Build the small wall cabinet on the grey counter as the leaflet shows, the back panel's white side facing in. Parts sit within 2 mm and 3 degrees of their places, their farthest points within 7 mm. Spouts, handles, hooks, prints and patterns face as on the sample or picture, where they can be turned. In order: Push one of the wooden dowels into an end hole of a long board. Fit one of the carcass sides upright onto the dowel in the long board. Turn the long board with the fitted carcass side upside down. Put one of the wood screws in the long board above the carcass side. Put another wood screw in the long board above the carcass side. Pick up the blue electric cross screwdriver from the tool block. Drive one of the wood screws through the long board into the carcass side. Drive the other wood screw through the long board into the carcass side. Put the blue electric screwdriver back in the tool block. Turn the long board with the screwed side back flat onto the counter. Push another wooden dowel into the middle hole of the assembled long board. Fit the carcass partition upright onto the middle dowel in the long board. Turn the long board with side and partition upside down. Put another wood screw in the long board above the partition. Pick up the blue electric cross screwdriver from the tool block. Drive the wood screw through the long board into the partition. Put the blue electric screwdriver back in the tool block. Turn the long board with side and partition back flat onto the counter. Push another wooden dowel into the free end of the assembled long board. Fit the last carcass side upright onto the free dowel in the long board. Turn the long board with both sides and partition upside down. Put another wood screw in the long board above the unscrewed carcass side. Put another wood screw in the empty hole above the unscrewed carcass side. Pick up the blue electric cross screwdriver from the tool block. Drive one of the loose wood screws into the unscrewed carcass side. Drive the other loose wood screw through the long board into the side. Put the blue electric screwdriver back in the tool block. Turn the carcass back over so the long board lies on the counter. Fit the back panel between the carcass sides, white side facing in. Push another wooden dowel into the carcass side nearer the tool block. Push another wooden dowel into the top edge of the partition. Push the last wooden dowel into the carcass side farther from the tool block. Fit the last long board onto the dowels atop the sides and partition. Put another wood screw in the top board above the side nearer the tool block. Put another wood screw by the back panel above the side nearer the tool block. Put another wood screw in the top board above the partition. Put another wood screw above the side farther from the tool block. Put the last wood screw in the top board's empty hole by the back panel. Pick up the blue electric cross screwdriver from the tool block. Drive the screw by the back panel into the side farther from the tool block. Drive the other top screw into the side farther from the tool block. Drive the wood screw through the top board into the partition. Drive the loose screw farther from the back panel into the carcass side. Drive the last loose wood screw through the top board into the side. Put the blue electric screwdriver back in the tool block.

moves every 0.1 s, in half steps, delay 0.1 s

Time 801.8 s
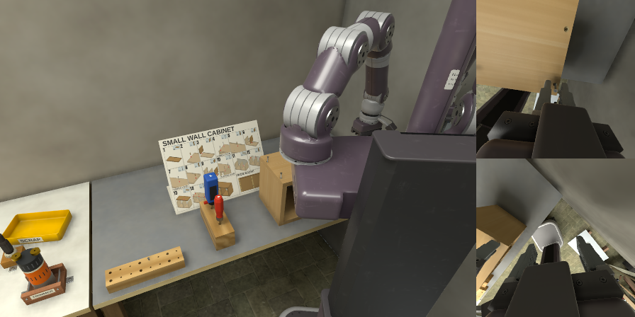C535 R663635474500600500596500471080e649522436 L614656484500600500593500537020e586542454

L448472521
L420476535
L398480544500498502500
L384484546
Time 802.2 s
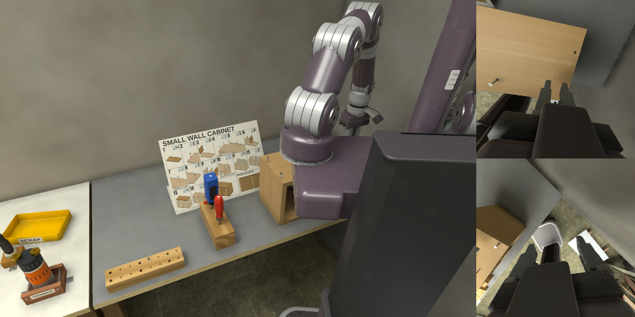C535 R663635474500600500596500471080e649522436 L601651490501600500593499537020e578537456

L379488543
L375492536
L371492528
L367492521
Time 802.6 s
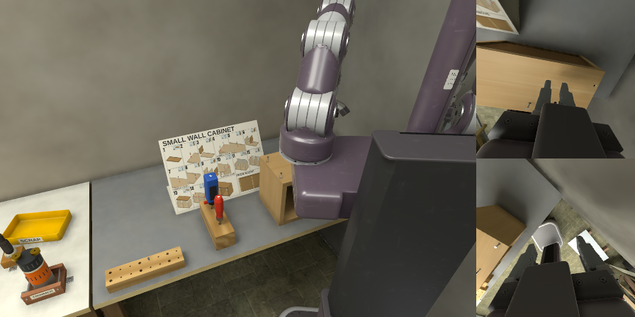C535 R663635474500600500596500471080e649522436 L575649500501600500593499538020e563534462

L369494512
L367498505
L367500496
L368502490
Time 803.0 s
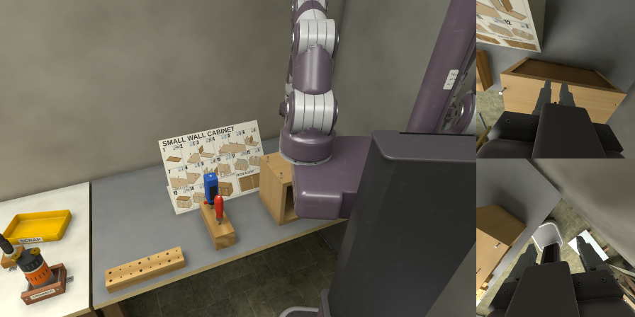C535 R663635474500600500596500471080e649522436 L546648503501600500593499538020e545532464

L370506483
L370508475499500502500
L372510466
L374514460
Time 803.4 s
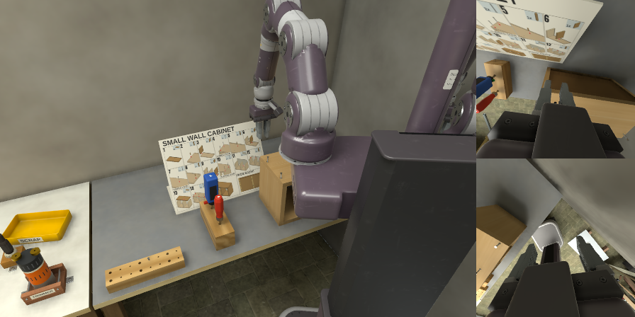C535 R663635474500600500596500471080e649522436 L519649500501600500593499538020e528532464

L375518453
L380520448
L384524441
L389526435
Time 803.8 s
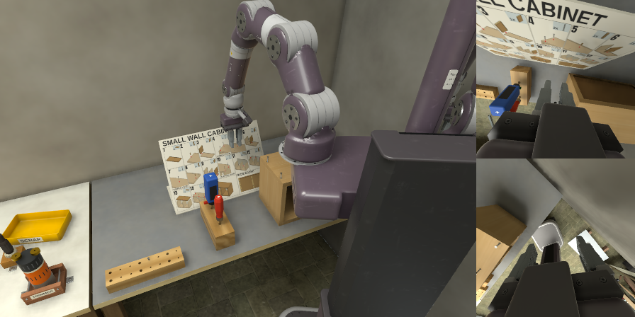C535 R662635474500600500596500471080e649522436 L492653490501600500593499538020e511535459

L394530430
L398532425
L401534420
L406536414
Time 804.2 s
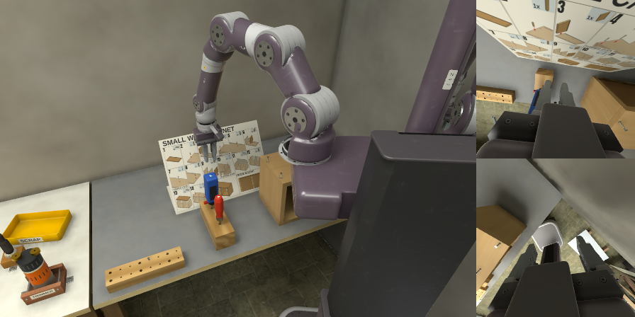C535 R662635474500600500596500471080e649522436 L469660475501600500593499538020e494541452

L411538409499498502500
L418538403
L423540400
L431542398
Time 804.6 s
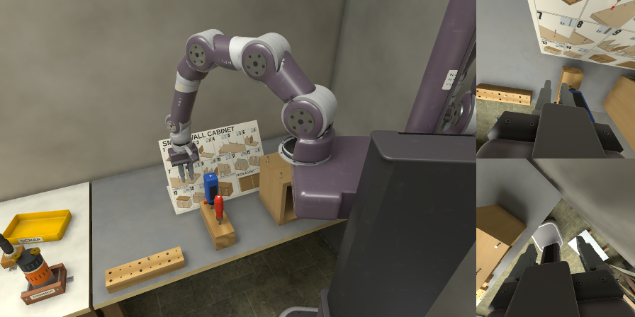C535 R662635474500600500596500471080e649522436 L449669456501600500592499539020e480549440

L436542394
L441544389
L446544386
L455544386
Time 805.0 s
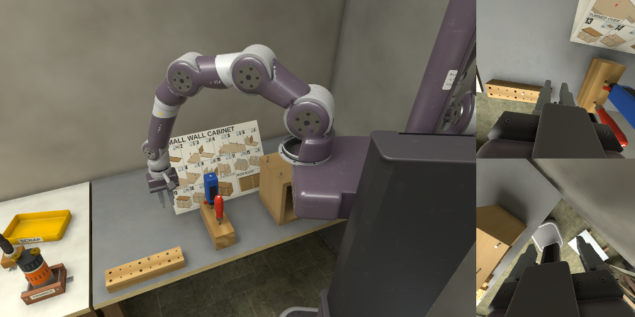C535 R662635474500600500596500471080e649522436 L435679434501600500592499538020e470560425

L462544382
L468540390
L474536404
L480526431
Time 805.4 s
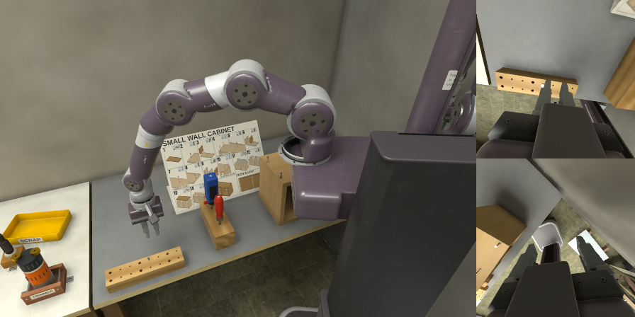C535 R662635474500600500596500471080e649522436 L427688410501600501592499538020e465570409

L489518455
L495508479
L500502494
hold
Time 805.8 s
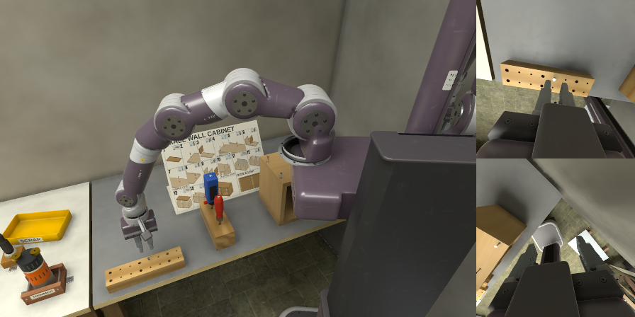C535 R662635474500600500596500471080e649522436 L424691402500600500592500538020e464576402

hold
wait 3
L504496499
L506496500
hold
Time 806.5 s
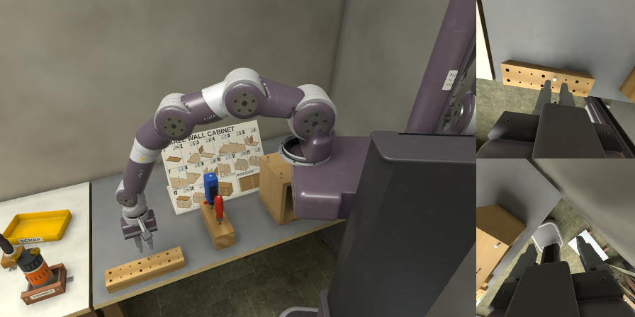C535 R662635474500600500596500471080e649522436 L424691402500600500592500539020e464576402

hold
hold
L501510498
L500522498
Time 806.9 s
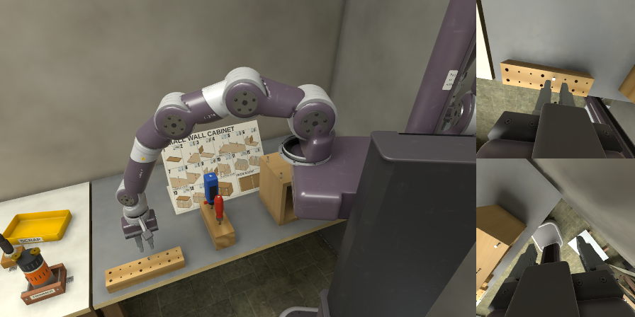C535 R662635474500600500596500471080e649522436 L425691402500600500592500539020e464576402

L500532498500498500500
L500540498
L500538498
L501530498
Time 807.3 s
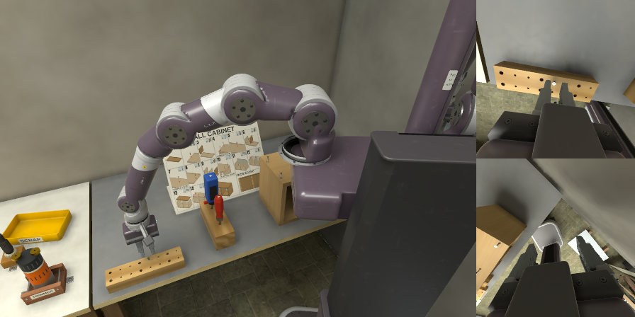C535 R662635474500600500596500471080e649522436 L424698402500600500592500539020e464583402

L501522498
L502514500
hold
L502500500
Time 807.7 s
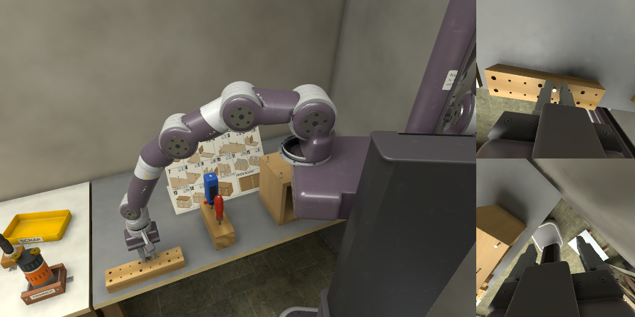C535 R662635474500600500596500471080e649522436 L424704402500600500592500539020e464589402

hold
hold
L502498500500500500480
hold
hold
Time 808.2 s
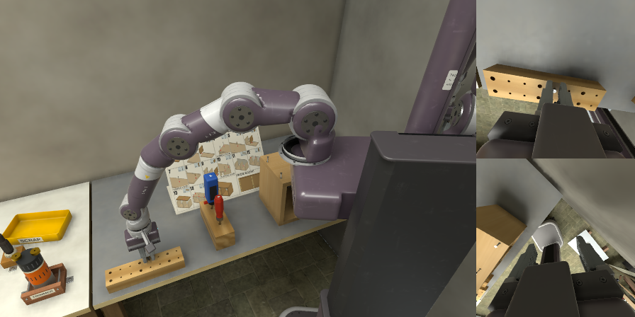C535 R662635474500600500596500471080e649522436 L424704402500600500592500539006e464590402

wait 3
L502492500
L502486500
L502480500
L500472500
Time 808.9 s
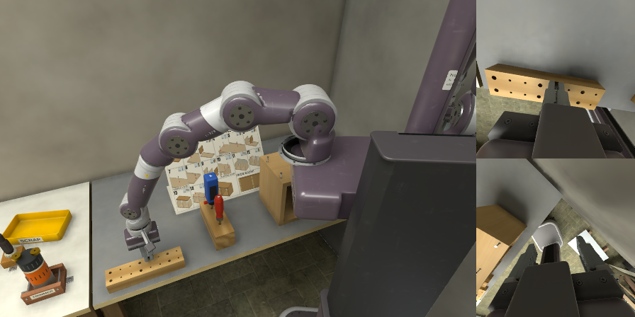C535 R662635474500600500596500471080e649522436 L424703402500600500592500539006e464588402

L502464500
L502460500
L503454505
L505448513
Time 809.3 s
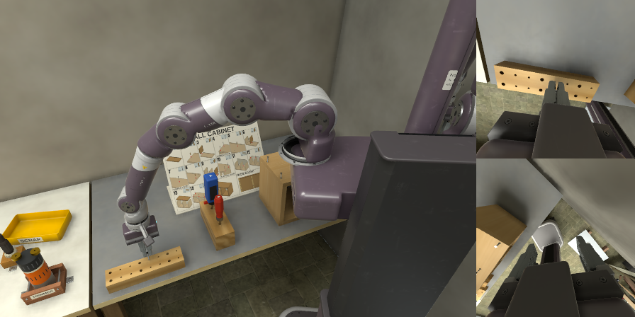C535 R662635474500600500596500471080e649522436 L424696402500600500592500539006e464581402

L513444534
L523442558
L532444585
L539446604
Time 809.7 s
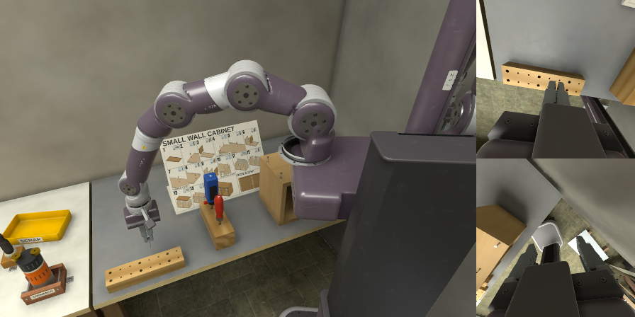C535 R662635474500600500596500471080e649522436 L427684409500600500592500539006e465568407

L545448612
L550450609
L556450608
L564450606
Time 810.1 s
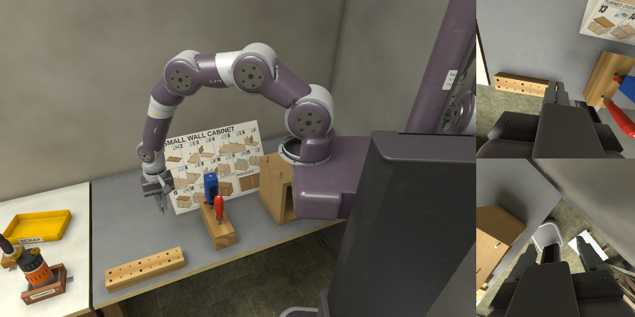C535 R662635474500600500596500471080e649522436 L437672434499600499592501539006e473553426

L570450604
L573450601
L578454596
L583456592502502500500
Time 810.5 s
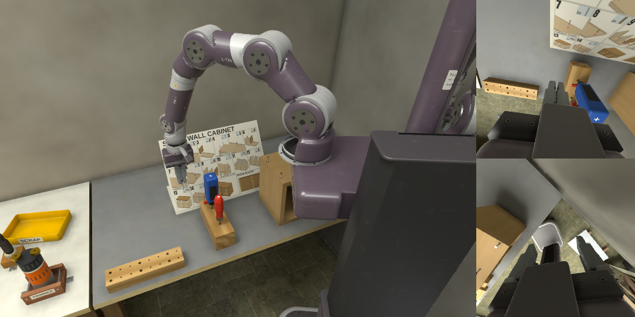C535 R662635474500600500596500471080e649522436 L450663454499600499592501539006e481545437

L588456589
L594458586
L597462583
L603464579
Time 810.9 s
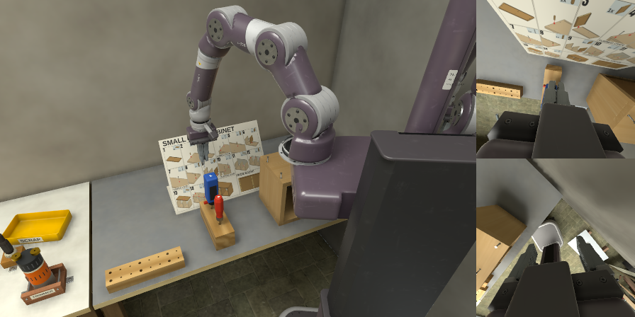C535 R662635475500600500596500471080e649522436 L469654473499600499592501539006e495536448

L603468575
L607470572
L610474567
L615478564
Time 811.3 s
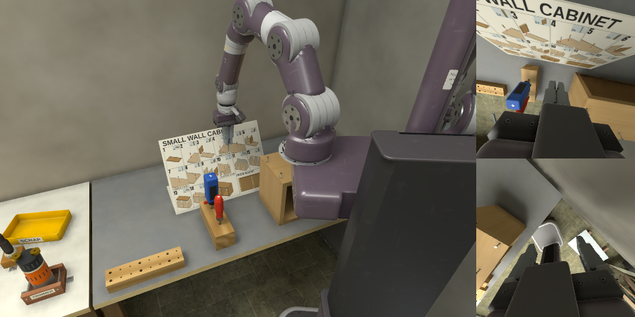C535 R662635474500600500596500471080e649522436 L491647489499600499592501538006e511531456

L618484557
L621486554
L621490548
L625494545
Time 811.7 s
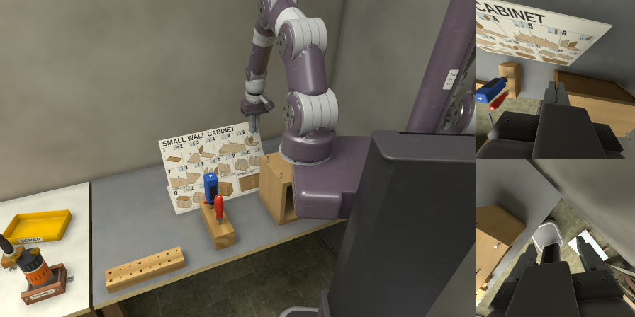C535 R663635474500600500596500471080e649522436 L516643502499600499592502538006e526530461

L625496539
L630498531501502498500
L632502524
L632504518
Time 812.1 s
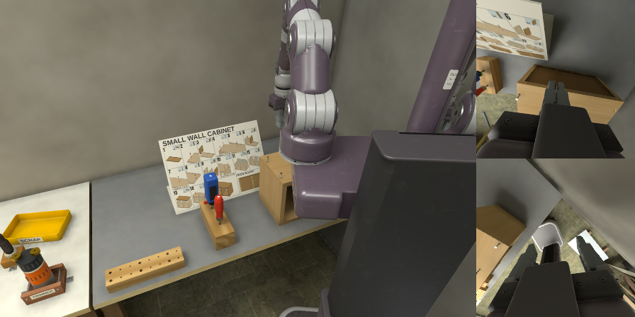C535 R663635474500600500596500471080e649522436 L544642510499600499593502538006e542532465

L633504512
L630506502
L633508495
L631508490
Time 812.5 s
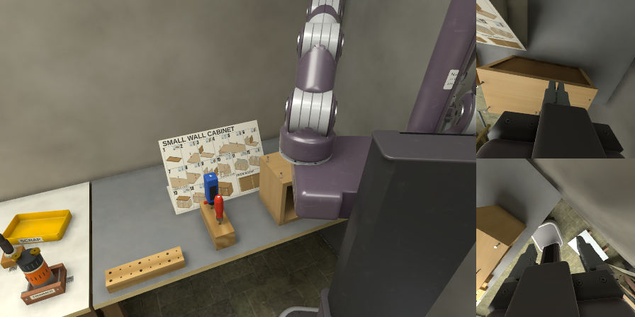C535 R663635474500600500596500471080e649522436 L575644512499600499593502538006e562537466

L620508486
L606508486
L575506487
L549504492
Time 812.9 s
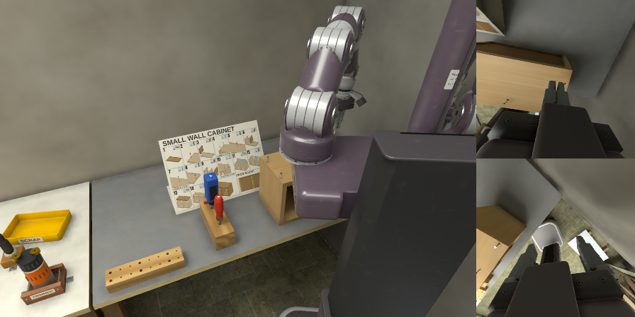C535 R663635474500600500596500471080e649522436 L597645510499600499593502538006e573541464

L521502495501500498500
hold
L498498499
hold
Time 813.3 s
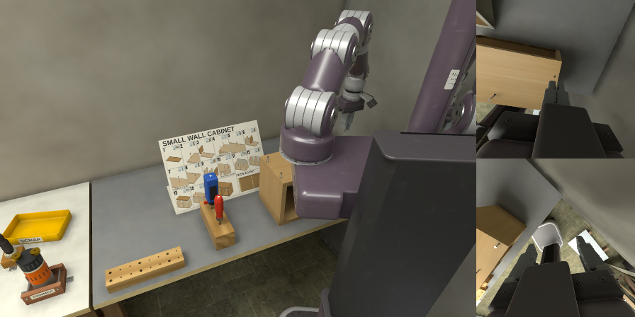C535 R663635474500600500596500471080e649522436 L604646509500600500593500538006e576543464

hold
hold
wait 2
L495498495
hold
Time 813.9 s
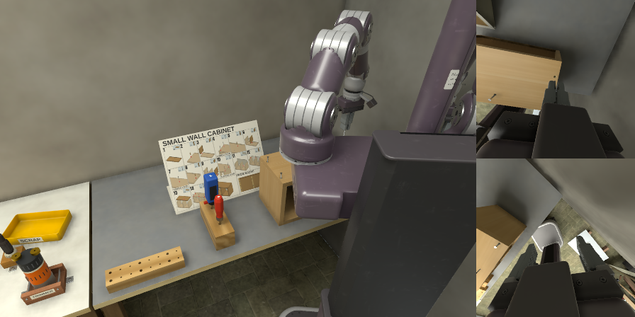C535 R663635474500600500596500471080e649522436 L604646509500600500593500538006e576543464

hold
hold
L499512496
L502526493
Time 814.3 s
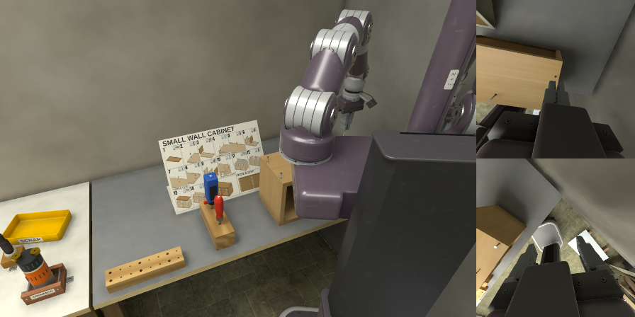C535 R663635474500600500596500471080e649522436 L604646508500600500593500538006e576543464

L500530494
L499524496
L498516499
L496510501
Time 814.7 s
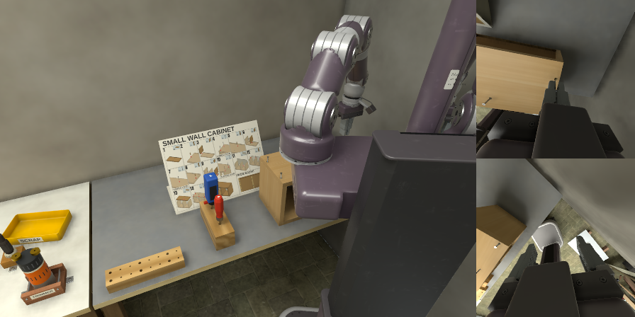C535 R663635474500600500596500471080e649522436 L604652508500600500593501538006e577547465

L496506501
L496506501
L498510499
L498512499
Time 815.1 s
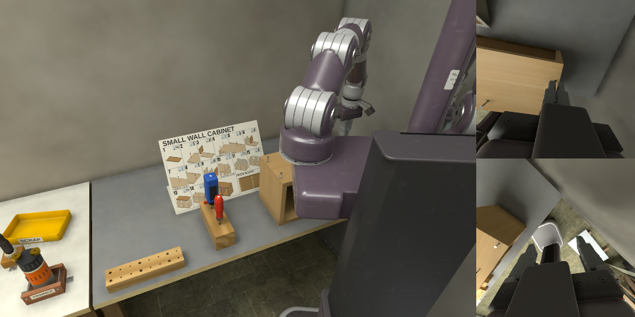C535 R663635474500600500596500471080e649522436 L604653508500600500593500538006e577548465

hold
hold
hold
L495512495
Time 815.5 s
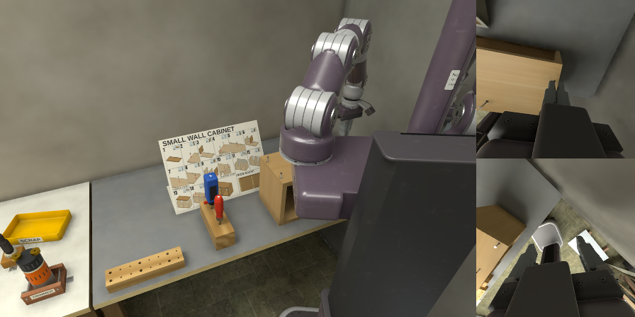C535 R663635474500600500596500471080e649522437 L604653509500600500593500538006e577548465

L495510495
L495498495
L495484495
L495472495
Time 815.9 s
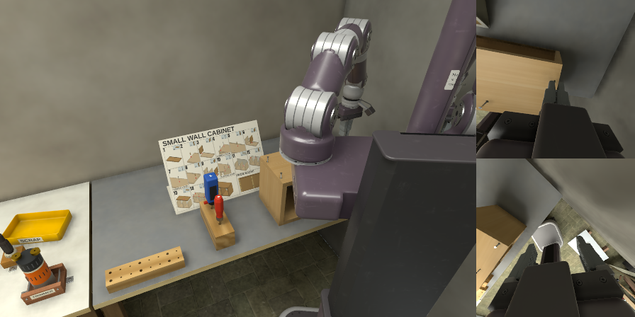C535 R663635475500600500596500471080e649522436 L604653508500600500593500538006e577548465

L497468497
L499478496
L499490496
hold
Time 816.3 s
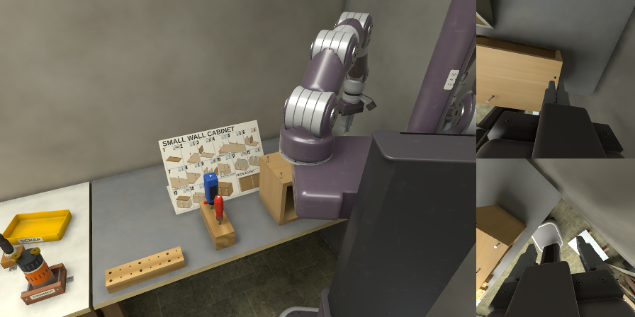C535 R663635474500600500596500471080e649522436 L604648508500600500593500538006e576544464

hold
hold
hold
hold
L501510498
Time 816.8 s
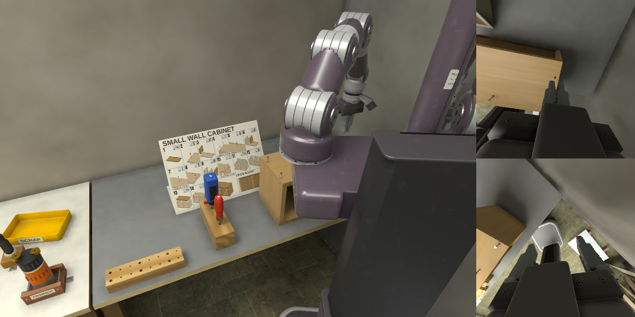C535 R663635475500600500596500471080e649522436 L604648508500600500593500538006e576544464

L504520499
L502522500
L498518500
L496512501
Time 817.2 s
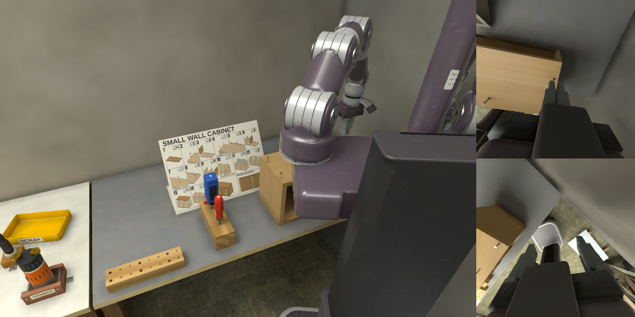C535 R663635474500600500596500471080e649522436 L605652508500600500593500538006e577547465

L496508501
L496506499
L496506499
L498506499
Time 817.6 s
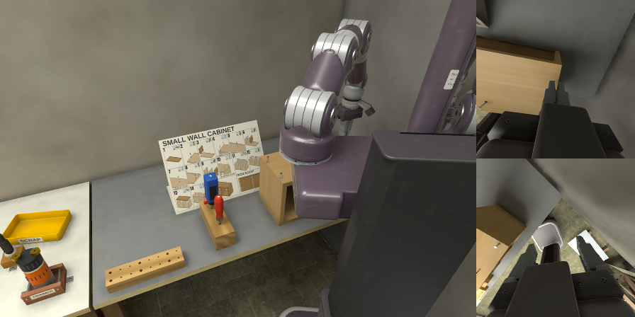C535 R663635474500600500596500471080e649522436 L605654509500600500593500538006e577549466

L497506497
hold
L497500497
hold
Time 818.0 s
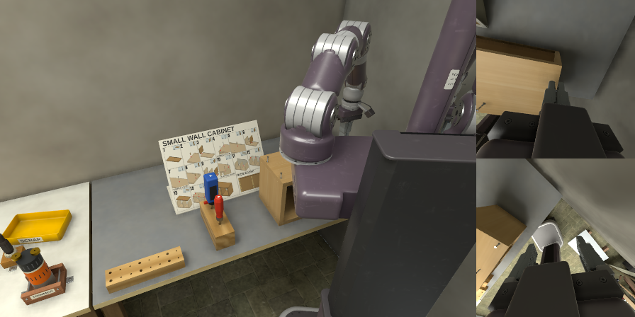C535 R663635474500600500596500471080e649522436 L605656509500600500593500538006e578550466

hold
L498504499
L498510499
L498512499
L497514497
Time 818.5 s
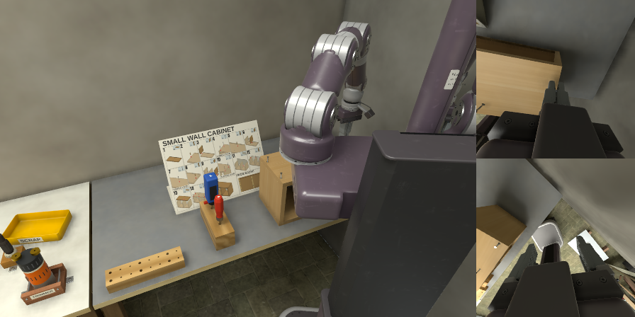C535 R663635474500600500596500471080e649522436 L605656509500600500593500538006e578551466

L497516497
hold
hold
L497506497500500500514
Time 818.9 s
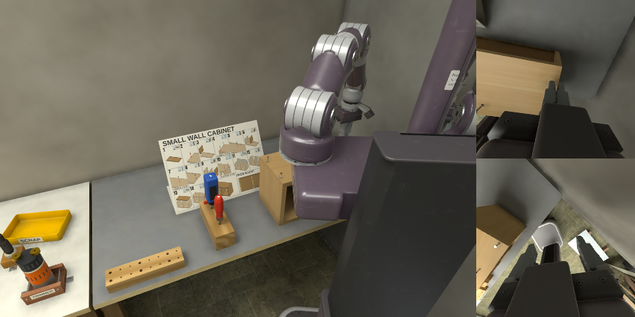C535 R663635474500600500596500471080e649522437 L605657509500600500593500538006e578551466

L497498497
hold
L500492498500500500500
hold
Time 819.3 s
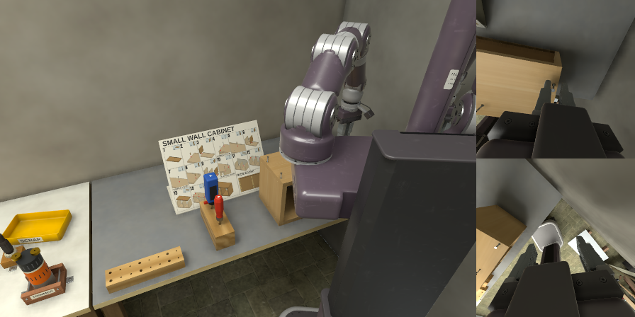C535 R663635475500600500596500471080e649522436 L605657509500600500593500538020e578551466

hold
hold
hold
L494490500500500500540
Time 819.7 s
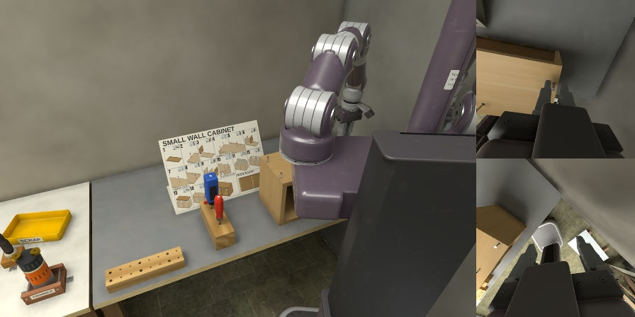C535 R663635474500600500596500471080e649522436 L605656509500600500593500538020e578551466

L489480497500502500540
L471468493500504500537
L448460490500506500500
L420456487500510500500
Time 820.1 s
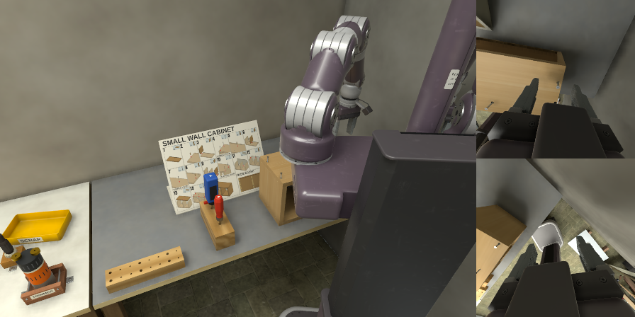C535 R663635474500600500596500471080e649522436 L600651508500600500593500536066e576547465

L401456482500514500500
L385460479500516500500
L381468478499516502500
L377478479499516502500
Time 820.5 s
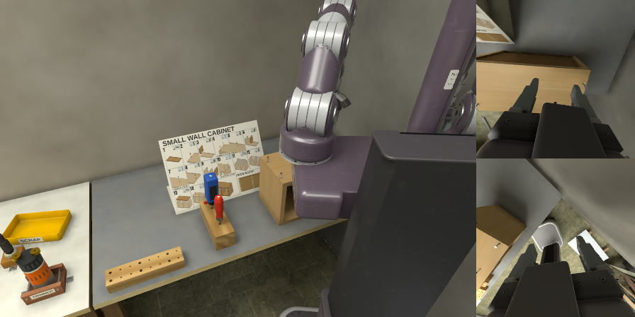C535 R663635474500600500596500471080e649522436 L579643505501600501597499526066e563534462

L375488480498516500500
L375494478499516502500
L372498476499516502500
L374502476500516502500
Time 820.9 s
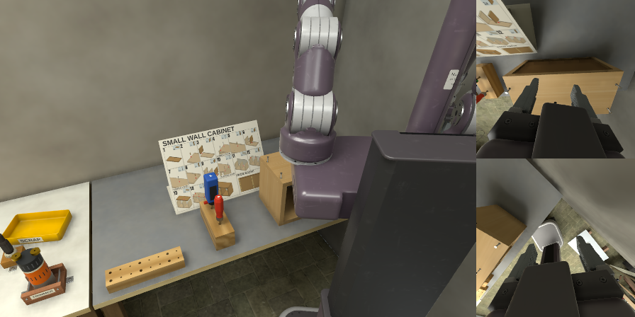C535 R663635474500600500596500471080e649522436 L552641502501600500599499514066e548527460

L375506478500516502500
L375512478499516502500
L377516479499516502500
L385516479500514502500
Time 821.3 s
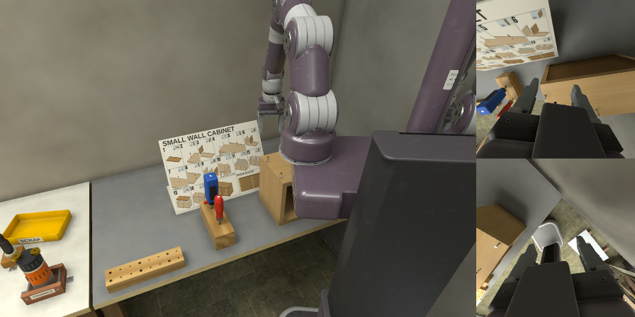C535 R663635474500600500596500471080e649522436 L525643498501600500600499502066e533527459

L402516481500512502500
L426512486500510502500
L452506491500506502500
L478502495
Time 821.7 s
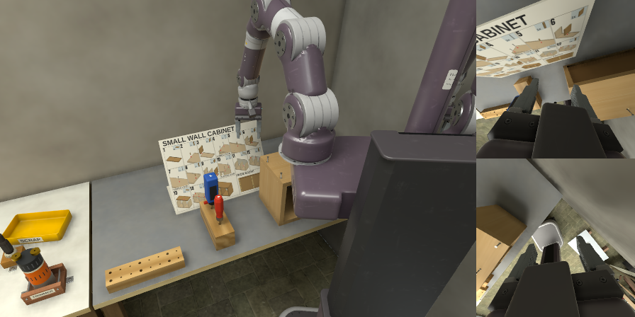C535 R662635474500600500596500471080e649522436 L507646495501600500600499493066e520530458

L495500497
hold
hold
L500498498
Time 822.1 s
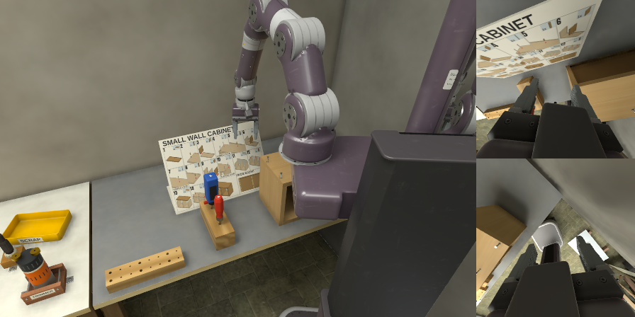C535 R663635474500600500596500471080e649522436 L505646495501600500600499493066e518530458

hold
hold
L501498498
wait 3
R500494498 L501494498
R500480498e500482500 L501480498e501480504
R501464498e500466502 L501464498e500464506
